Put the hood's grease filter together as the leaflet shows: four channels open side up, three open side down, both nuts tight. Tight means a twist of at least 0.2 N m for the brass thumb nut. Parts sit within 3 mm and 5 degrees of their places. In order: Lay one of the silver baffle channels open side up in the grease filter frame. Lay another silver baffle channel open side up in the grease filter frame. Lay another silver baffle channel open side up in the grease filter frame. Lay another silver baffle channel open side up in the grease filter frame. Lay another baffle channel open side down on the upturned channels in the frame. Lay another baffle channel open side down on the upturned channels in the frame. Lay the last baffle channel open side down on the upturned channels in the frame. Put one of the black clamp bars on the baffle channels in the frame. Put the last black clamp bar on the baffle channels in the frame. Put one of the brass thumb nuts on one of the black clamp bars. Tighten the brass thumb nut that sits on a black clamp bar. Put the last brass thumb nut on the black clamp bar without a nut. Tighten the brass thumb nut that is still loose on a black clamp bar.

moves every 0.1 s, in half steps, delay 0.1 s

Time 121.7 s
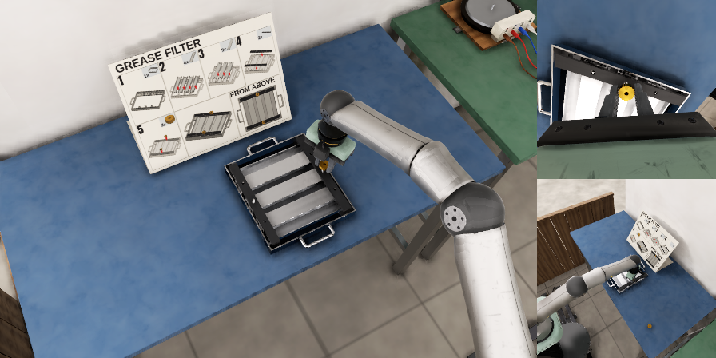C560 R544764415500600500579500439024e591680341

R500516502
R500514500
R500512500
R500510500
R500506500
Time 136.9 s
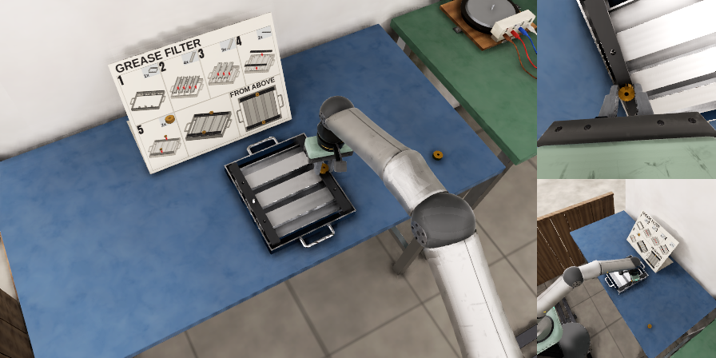C560 R545769415500600500401500486024e578680336

R500502502500612500500
R500502502500612500500
R500502502500612500500
R500502502500612500500
R502502502500612500500
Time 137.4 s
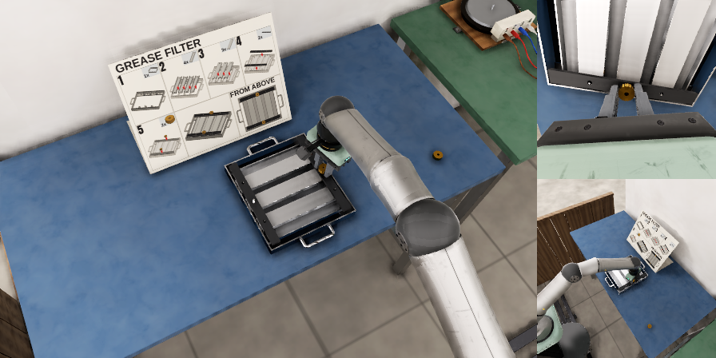C560 R544769415500600500441500580024e571681334

R502502502500612500500
R502502502500612498500
R502502502500612498500
R502502502500612498500
R502502500500610500500
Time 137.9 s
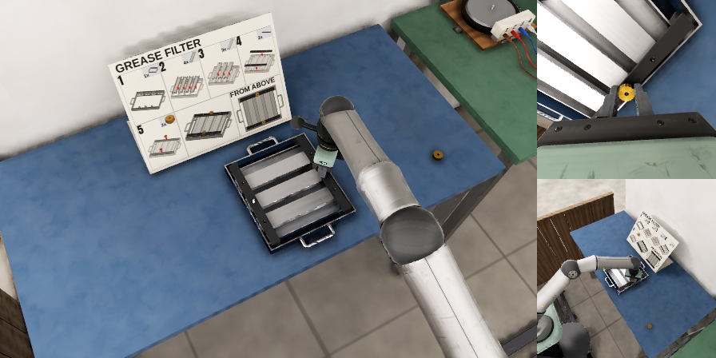C560 R544769415500600500542500591024e565683331

R502502500500592500500
R502502500500566500514
R502502500498536500509
R500500500498506498500
R498500500500462498500
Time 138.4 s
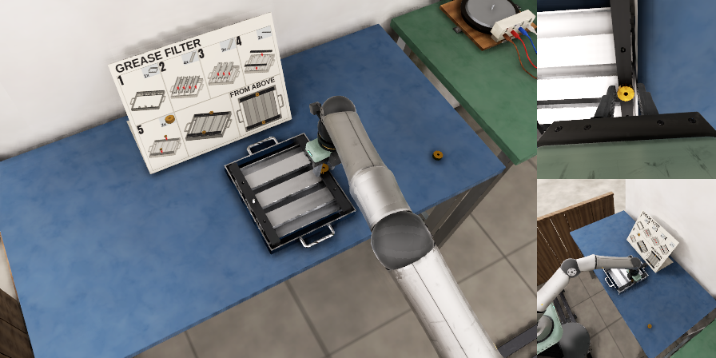C560 R545769415500600500587501549033e561685330

R498500500500422500500
R500498500500400502500
R502500500500390502500
R500500498500388500500
R500500500500388500500
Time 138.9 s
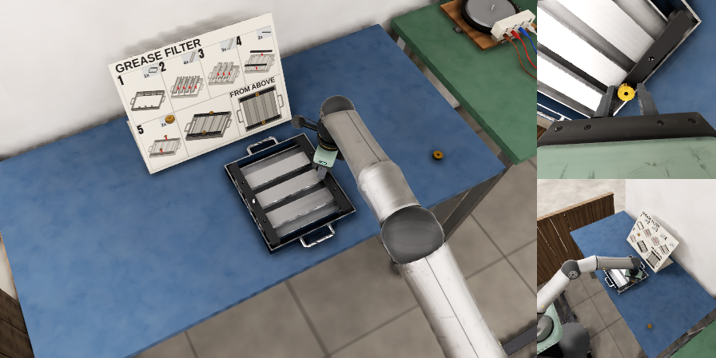C560 R545769415500600500524500597033e565683332

R500498502500388500500
R500500500500388500500
R500502500500388500500
R500500500500388500500
R500500500500388502500
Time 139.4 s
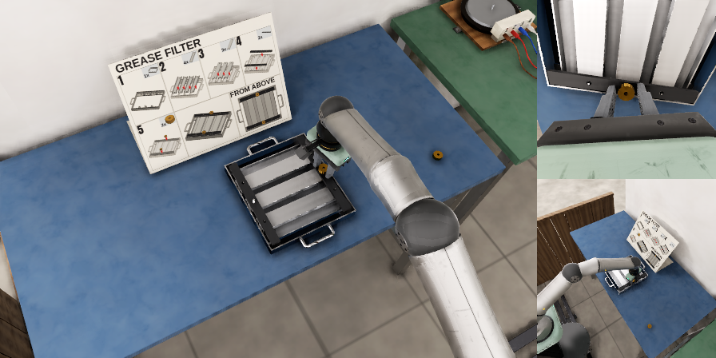C560 R545769415500600500426500567033e571682334

R500500500500388500500
R500500500500388500500
R500500500500388500500
R502500500500388500500
R500500500500388500500
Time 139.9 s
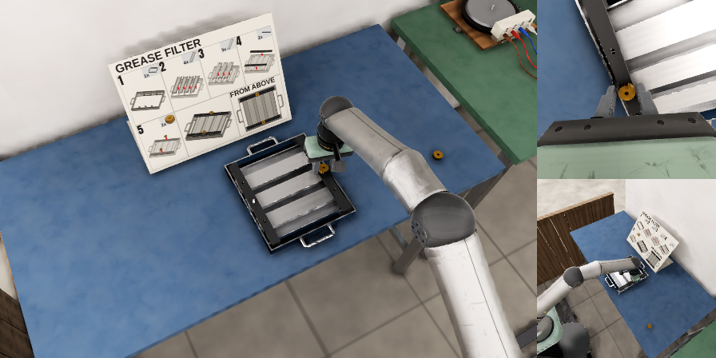C560 R545769416500600500405500467033e578680337

R500500500500390500500
R500500500500388500500
R500500500500388500500
R500500500500388500500
R500500500500388500500
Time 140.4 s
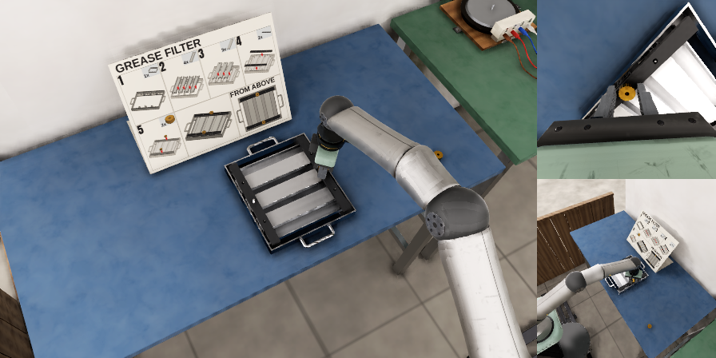C560 R545769415500600500483500401033e584681340

R500500500500388500500
R500500500500388500500
R500500500500388500500
R500502500500388500500
R500500500500392500500
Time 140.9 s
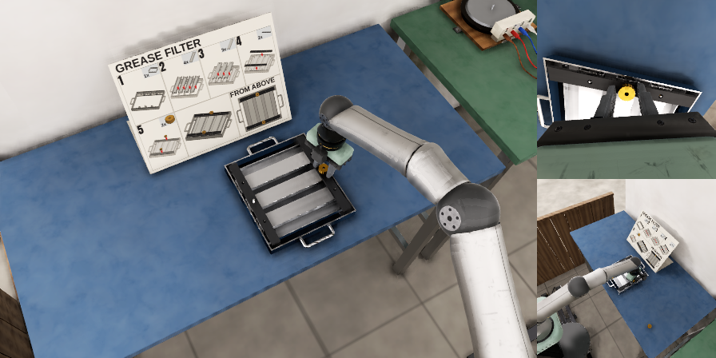C560 R545769415500600500578500438033e590683343

R500500500500410500500
R500500500500434500467
R500500500500464500500
R500500500500488502500
hold
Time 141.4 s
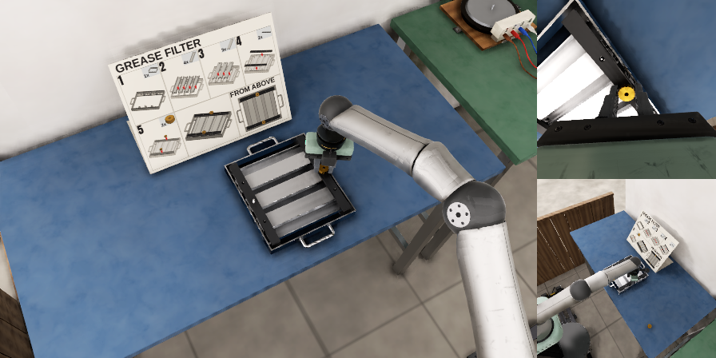C560 R545769416500600500600500496024e594684345

hold
hold
R500500498500540500500
R500500498500582500500
R500500498500602500500
R500500500500610500500
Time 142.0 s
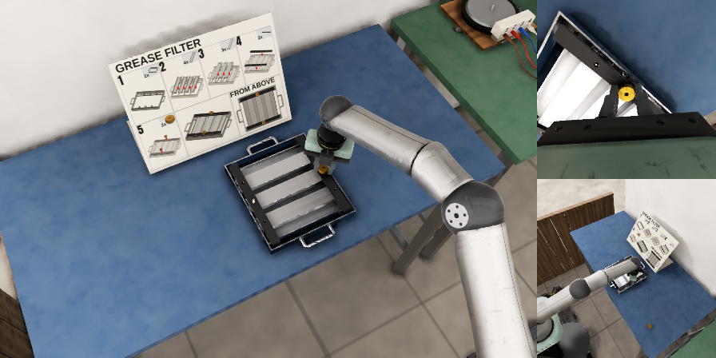C560 R545769416500600500594500467024e593683344

R500500500500612500500
R498500500500612500500
R498500500500612500500
R498500500500612500500
R498500500500612500500
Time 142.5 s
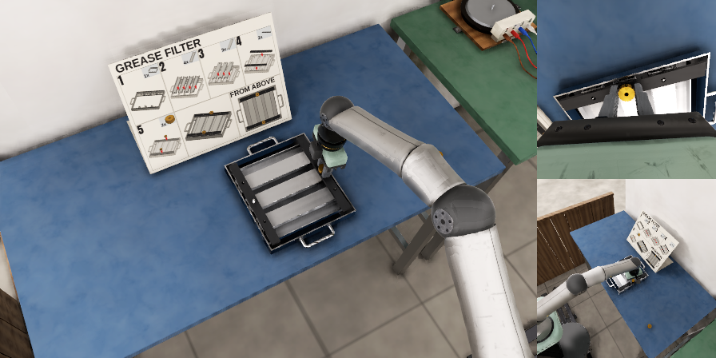C560 R545769415500600500517500401024e587681341

R498500502500614500500
R498500502500612500500
R498500502500612500500
R498500502500612500500
R498500502500612500500
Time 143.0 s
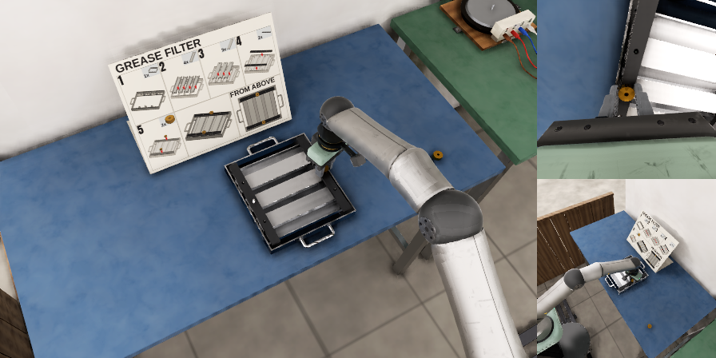C560 R545769415500600500422500438024e580680338

R498500502500612500500
R500500504500612500500
R500500504500612500500
R500500504500612500500
R500500504500612500500
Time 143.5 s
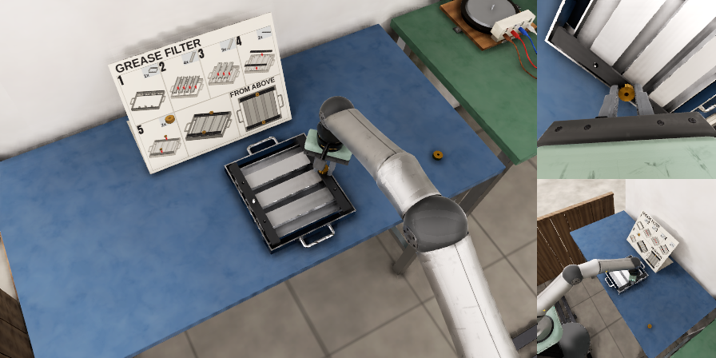C560 R544769415500600500408500539024e574681335

R500500502500612498500
R502500502500612498500
R502500502500612498500
R502500502500614498500
R502500502500612500500
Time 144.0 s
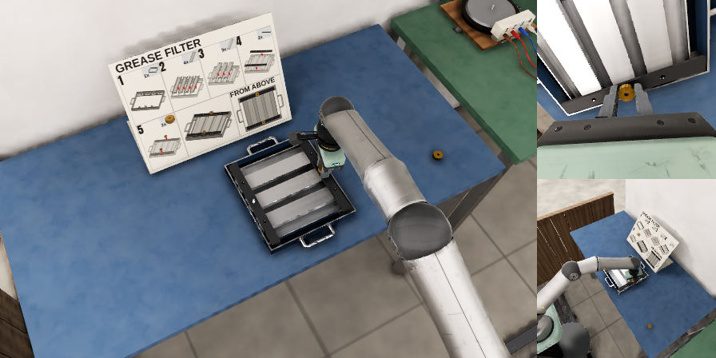C560 R544769415500600500489500599024e568682332

R502500502500612500500
R502500500500610498500
R502500500500590498500
R502500500498566500514
R502500500500538500508
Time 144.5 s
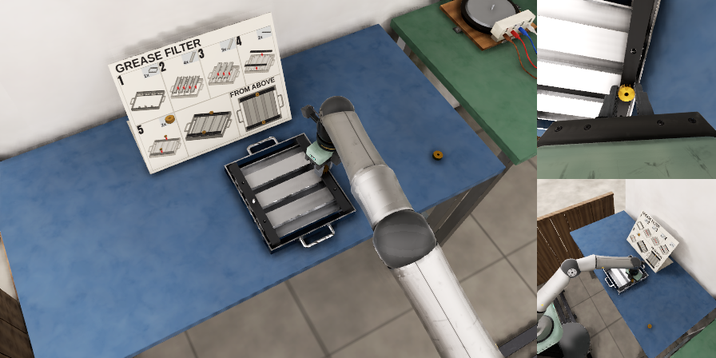C560 R544769416500600500578500562024e562685330

R500500500500506498500
R498500498500460498500
R500502500500422500500
R500500500500400502500
R500500500500390500500
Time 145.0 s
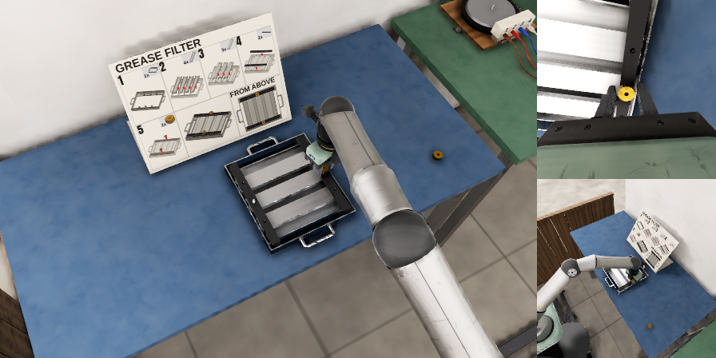C560 R544769415500600500569500572032e563685331

R500500500500388500500
R500500500500388500500
R500500500500388500500
R500500500500388500500
R500500500500388500500
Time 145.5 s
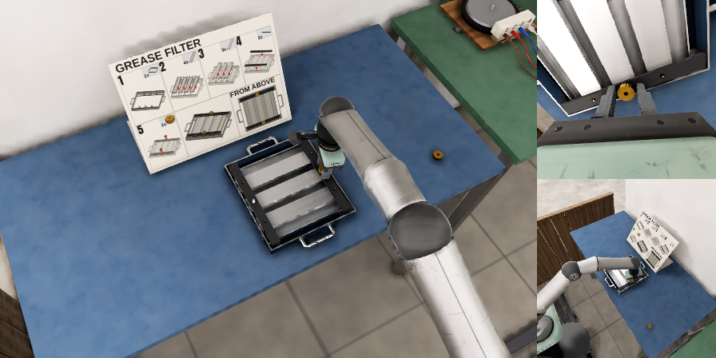C560 R544769415500600500471500596032e569682333

R500500500500388500500
R500500500500388500500
R502498500500388500500
R500498500498388500500
R500500500498388500500
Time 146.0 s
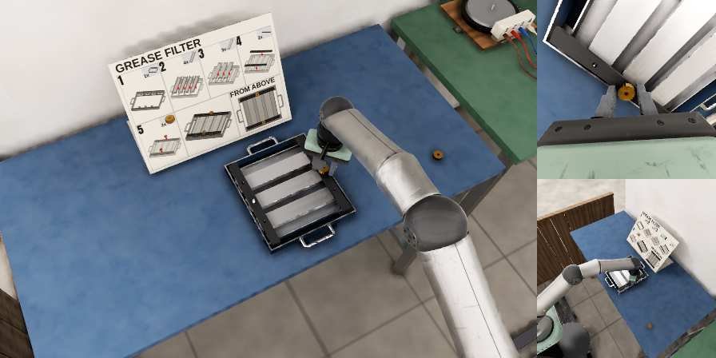C560 R545769415500600500402500520032e575680336

R500502500500390500500
R500500500500390500500
R500500500500388500500
R500502500500388500500
R500500500500388500500
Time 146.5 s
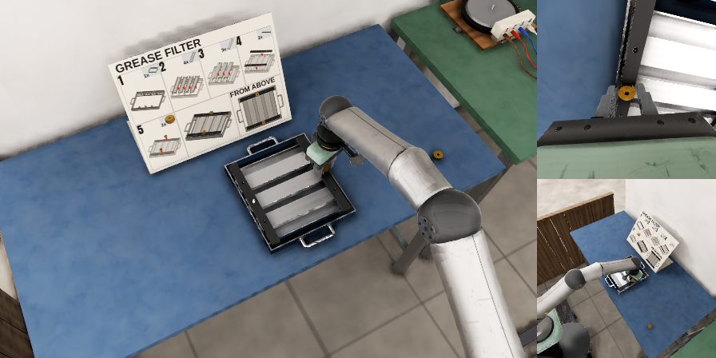C560 R545769415500600500435500424032e582681339

R500500500500388500500
R500500500500388502500
R500500500500388500500
R500500500500388500500
R500500500500388500500
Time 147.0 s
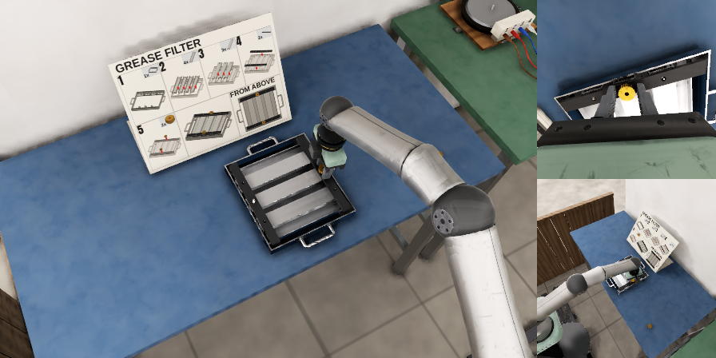C560 R545769416500600500535500406032e588682341

R502500500500388500500
R500500500500392500500
R500500500500410500500
R500500500500432500467
R498502500500464500500
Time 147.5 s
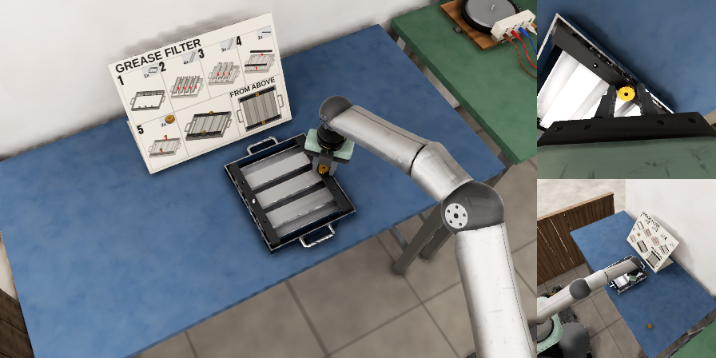C560 R545769415500600500598500480032e594684344

hold
R500500500500498500500
hold
hold
R500502500500542500500
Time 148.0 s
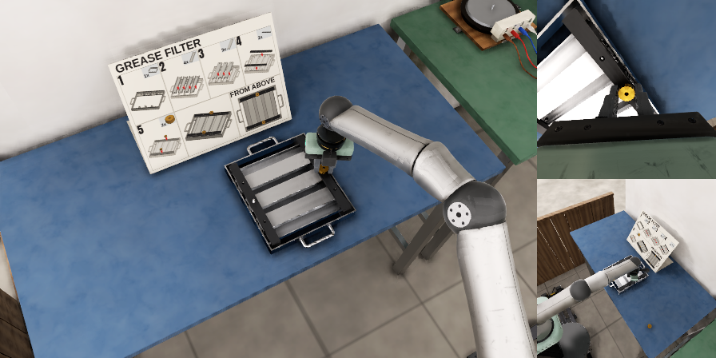C560 R545769415500600500600500496025e594684345

R500502500500582500500
R500502500500602500500
R500502500500608500500
R500502500500610500500
R500502500500612500500
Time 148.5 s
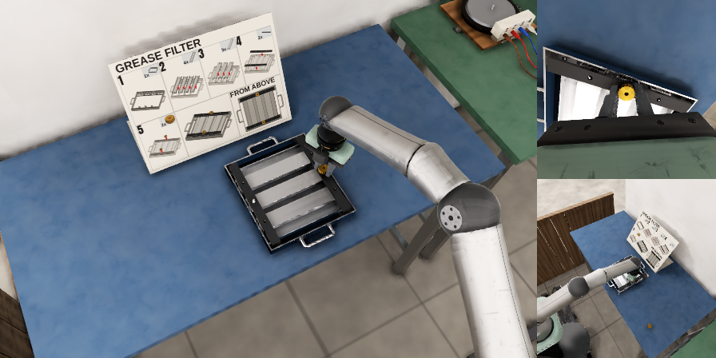C560 R545769415500600500573500431025e590683343

R498502500500612500500
R498502500500612500500
R498502500500612500500
R498502502500612500500
R498502502500610500500
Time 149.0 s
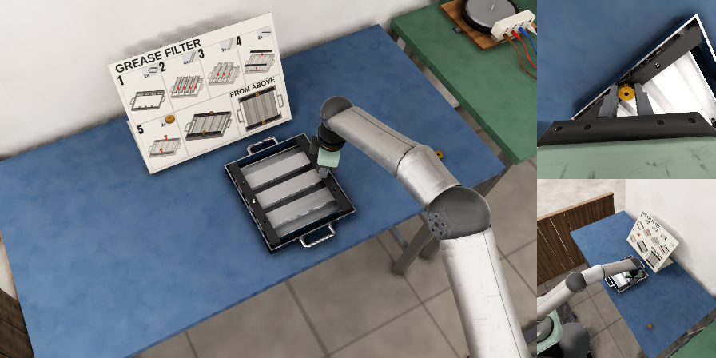C560 R545769415500600500475500403025e584681340

R498502502500612500500
R498502502500612500500
R498502502500612500500
R500502502500612500500
R500502502500612500500
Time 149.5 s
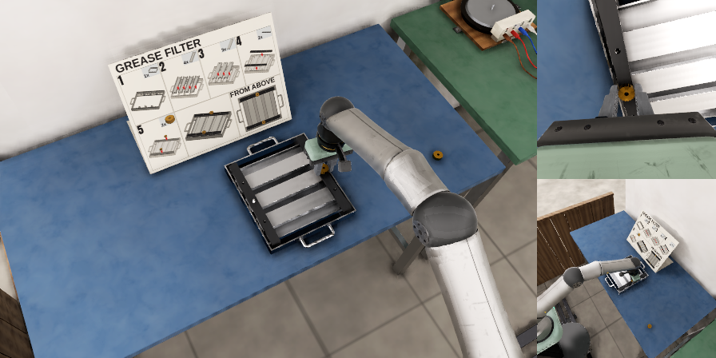C560 R545769415500600500403500475025e578680337

R500502502500612500500
R500502502500612500500
R500502502500612500500
R500502502500612500500
R500502502500612500500
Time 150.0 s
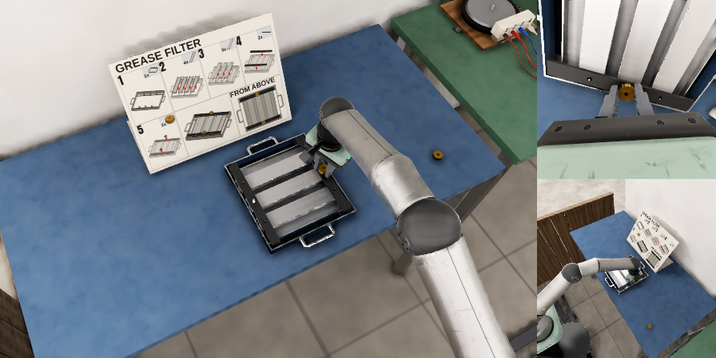C560 R544769415500600500431500572025e571681334

R500502500500610500500
R500502500500594500500
R500502502500570500500
R500500502500538500500
R500500502500514500500
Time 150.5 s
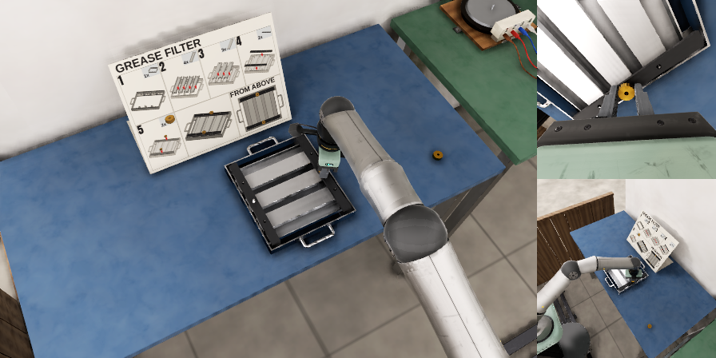C560 R545769415500600500513500599025e566683332

hold
hold
R500500502500524500500
R500500502500548500500
R498500502500562500500
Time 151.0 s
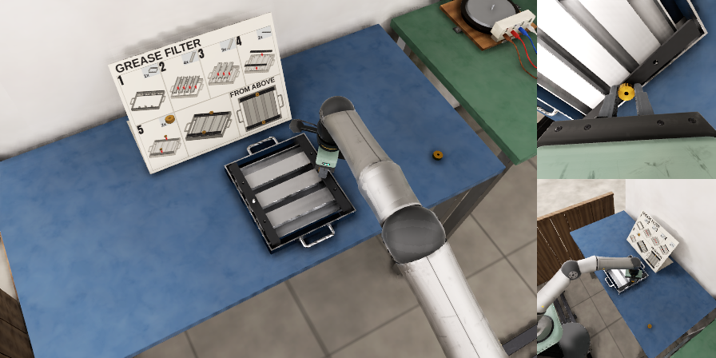C560 R545769415500600500526500597024e566684332

R500500502500568500500
R502502500500570500500
R502502500500568500500
R500502500500556498500
R500500502500542498500
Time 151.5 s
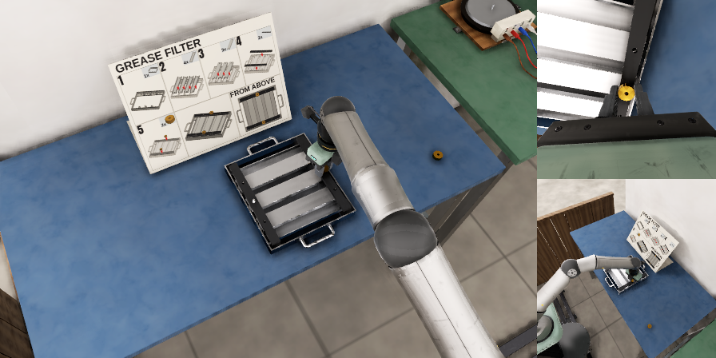C560 R545769415499600500576501565025e562685331

R500500502500524500500
hold
hold
R500500500500502500514
R500500500500502500508
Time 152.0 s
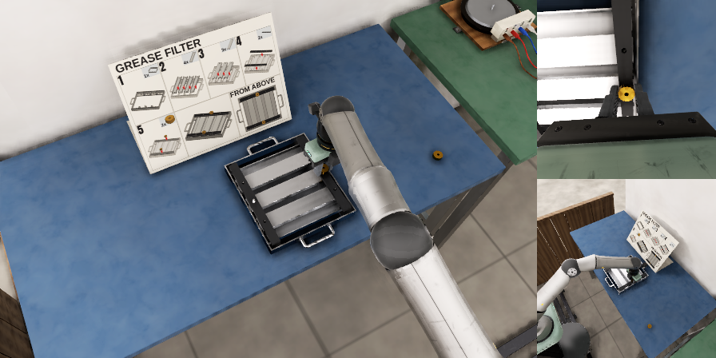C560 R544769415500600500587500549025e561686330

hold
hold
R500498500
R500486500
R506474501500494500500
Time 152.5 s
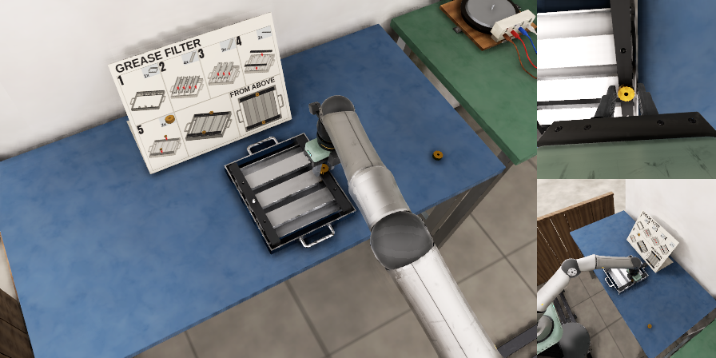C560 R545769416500600500587500549033e561686330

R533468507500470500504
R564472514500444500500
R586484518500426500497
R592494521500418500500
R596500521500414500500
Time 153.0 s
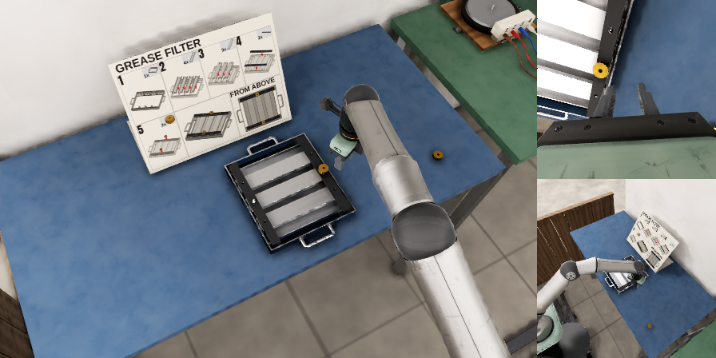C560 R559762419500600500557500582034e569680332

R597500523500412500500
R596500521500412500500
R596500521500412500500
R596500521500412500500
R597500523500412500500
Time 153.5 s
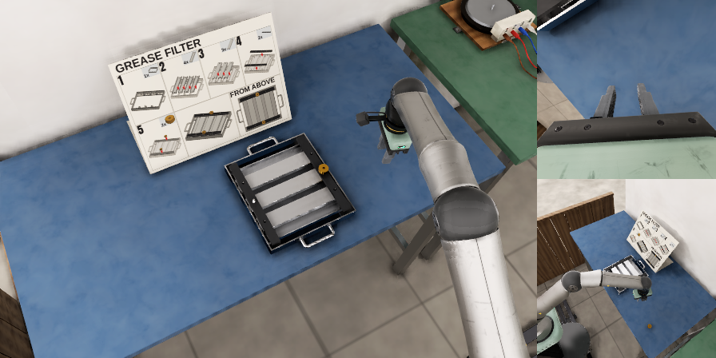C560 R586762424500600500477500597034e586677337

R597500523500412500500
R596502521500412500500
R596504521500414500500
R594508521500418500500
R580524518500434500500
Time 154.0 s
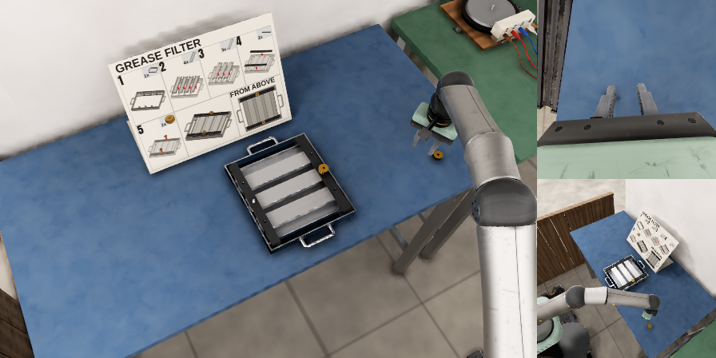C560 R613763430500600500413500549034e604679343

R559538512500454500500
R535534509500476500500
R517524504500492500500
R506514501
R502508500
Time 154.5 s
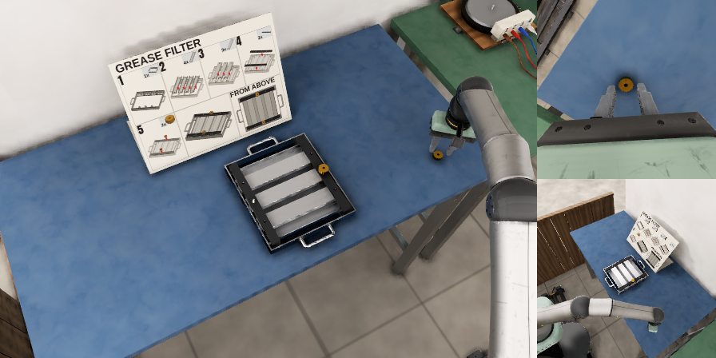C560 R624771433500600500402500521034e614685347

hold
R500502500
hold
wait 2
R500508500
R498520498500498500500
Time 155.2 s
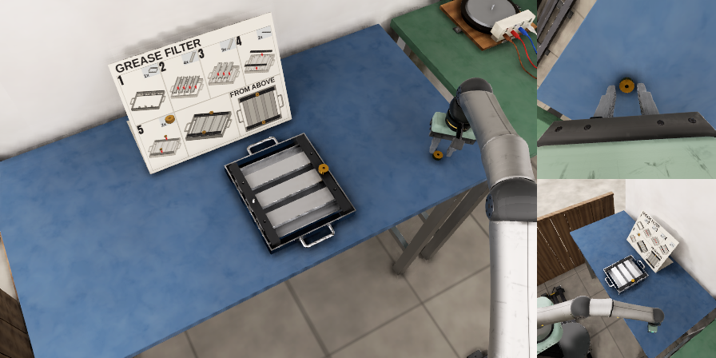C560 R625771433500600500402500522034e614686347

R498526498
R500522500
R500516500
R500510500500500500466
hold
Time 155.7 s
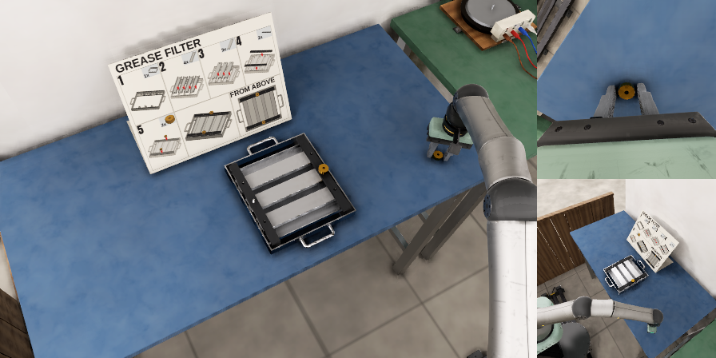C560 R624777433500600500402500521034e614688348

hold
hold
R500498500
R500484500500496500500
R498466498500490500500
R487442495500476500500
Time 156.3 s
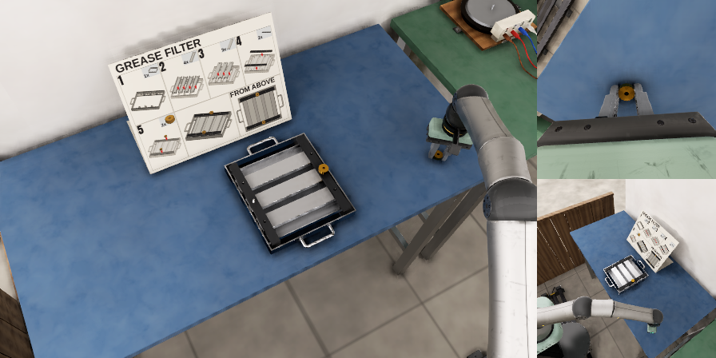C560 R624776433500600500402500519024e614687348

R471428491500462500500
R440448480500450500500
R415480470500444500500
R402496467500442500500
R400498468500442500500
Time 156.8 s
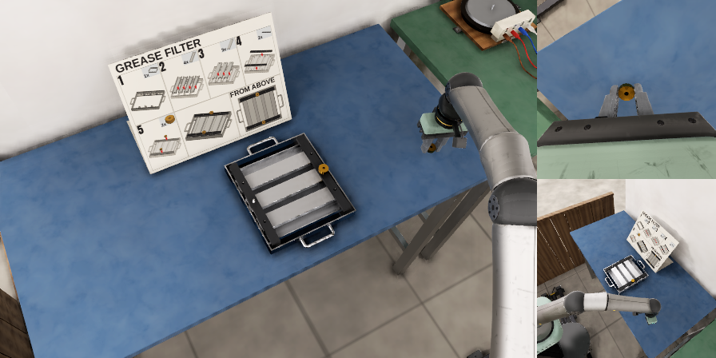C560 R612763428500600500402500481024e610677342

R401500470500442500500
R402500467500442500500
R402500467500442500500
R400500468500442500500
R400500468500440500500
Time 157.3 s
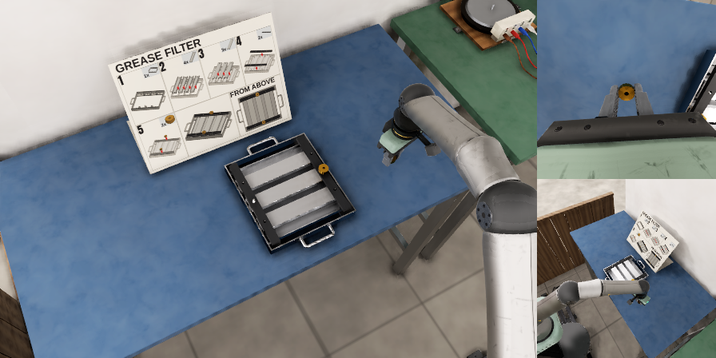C560 R585763420500600500427500432024e601671337

R400500468500440500500
R400500468498442500500
R402500467498442500500
R402500467500442500500
R402502467500442502500
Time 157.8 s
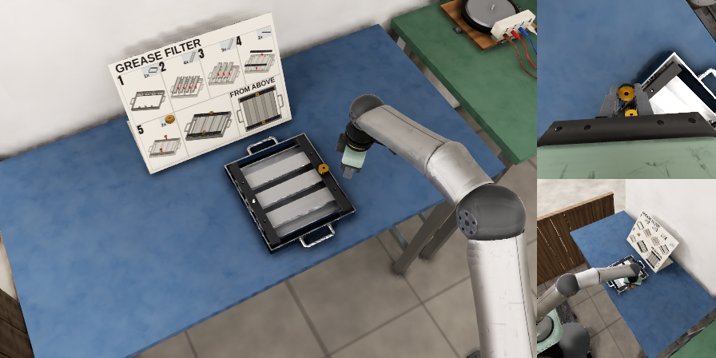C560 R557763411500600500475500403024e592671335

R400502468500442502500
R400500468500442500500
R400500468500442500500
R402500467502442500500
R402500467502442500500
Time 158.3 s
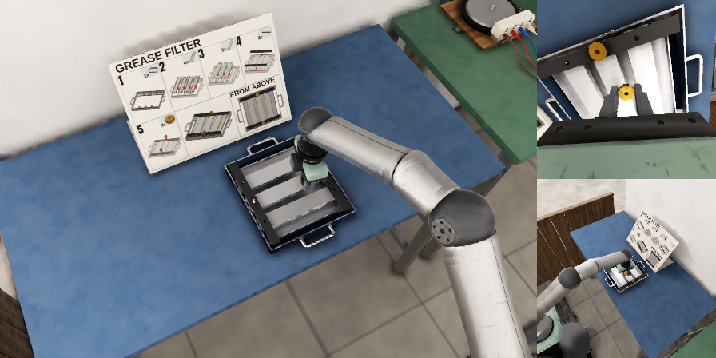C560 R530763402500600500531500405024e582675334

R402500467500444502500
R413502470498448502500
R425500475500456500500
R446500483502470500500
R469502489500482500500
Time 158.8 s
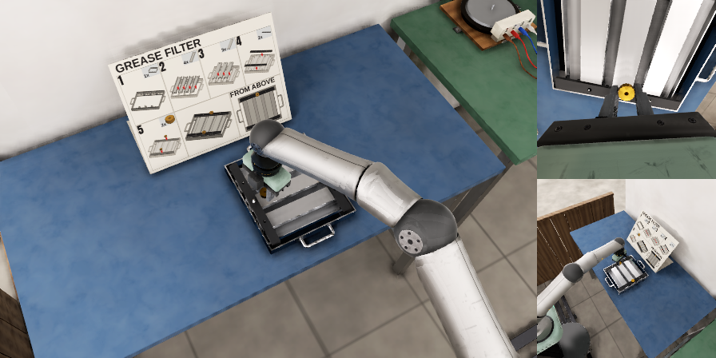C560 R505764394500600500573500432024e570683334

R485500495500490500500
R492500499500494500500
hold
hold
hold
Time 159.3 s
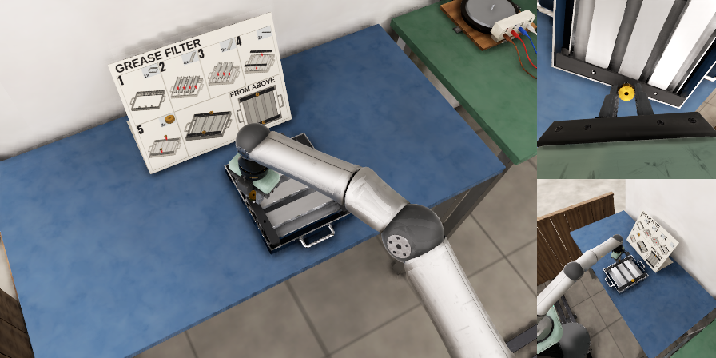C560 R500764392500600500580500440024e567686334

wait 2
R500508500
R500514500
R500516500
R500514500
R500512500
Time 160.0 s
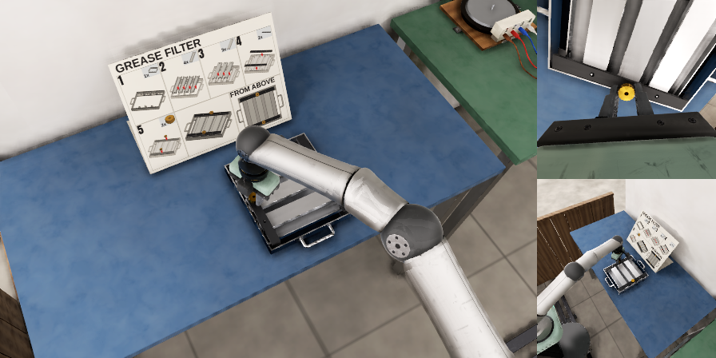C560 R500766392500600500580500440024e566686334

R500510500
R500506500
hold
hold
R500502500500540500500
R500502500500582500500
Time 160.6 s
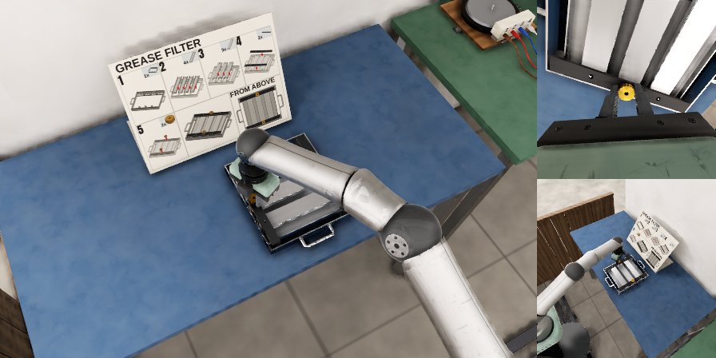C560 R500768392500600500580500440024e566687334

R500502500498600500500
R500502500500606500500
R500502500500612500500
R500502500500612500500
R500502500500612500500
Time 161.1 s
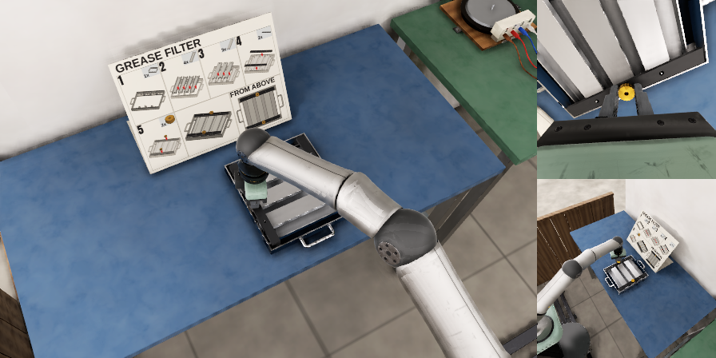C560 R500768392500600500500500400024e563686331

R500502500500612500500
R500502500500612500500
R500502500500610500500
R500502500500610500500
R500502500500612500500
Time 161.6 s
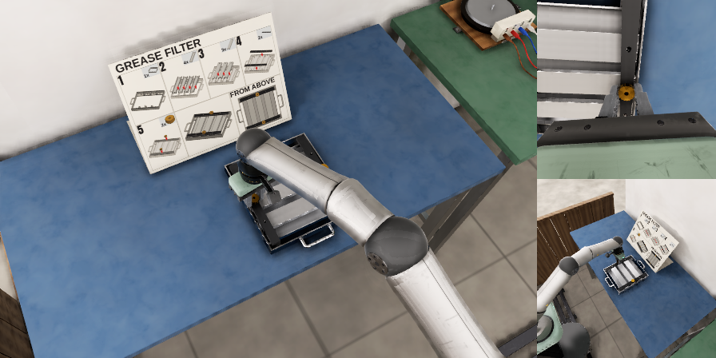C560 R500768392500600500413500451024e558685327

R502502500500612500500
R502502500500612500500
R502502500500610500500
R502502500500610500500
R502502500500612500500
